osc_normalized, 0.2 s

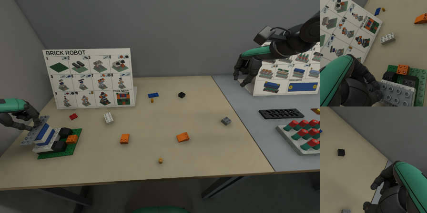R 493 -308 244, 0 0 -100, 100 10 0, 15, tips 15 26 124, 15 68 126, 6 44 75, -10 40 66, -21 39 60. L 400 444 131, 0 -1 -100, -77 64 -1, 0, tips 15 -36 124, 16 -57 125, 6 -43 74, -10 -40 66, -21 -39 60. Base. Head -2 40. Camera 123 -4 486, 71 -3 -70, -4 -100 0

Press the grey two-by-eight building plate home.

[0.000, 0.000, 0.000, 0.000, 0.000, 0.000, 0.69, 0.000, 0.000, 0.000, 0.000, 0.000, 0.000, 0.000, 0.000, 0.000, 0.000, 0.000, 0.000, 0.000, 0.000, 0.000, -0.002, 0.004, -0.032, 0.000, 0.000, 0.000, 1.00, 0.000, 0.000, 0.000, 0.000, -0.008, 0.002, 0.000, 0.000, 0.000, 0.000, 0.000, 0.000, 0.000, 0.000, 0.000, 0.000, 0.000, 0.000, 0.000, 0.000]
